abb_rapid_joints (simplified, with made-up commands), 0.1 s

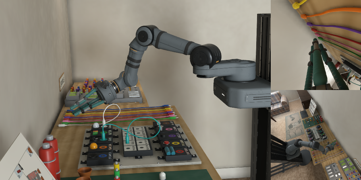R joints -12 48 66 94 94 66 -86, 781 -102 51, 85 34 -40, -38 -14 -92, 23. Torso joints 711. Camera 596 1640 515, -5 -98 -21, -100 6 -3
MoveAbsJ [-11.9,48.4,65.6,93.5,93.6,66.5,-86.4], v10, fine, tool0;
g_MoveTo 22.9;
Set_torso [711.5];

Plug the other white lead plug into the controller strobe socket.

MoveAbsJ [-23.7,55.2,64.5,100.2,112.0,65.4,-94.5], v500, fine, tool0;
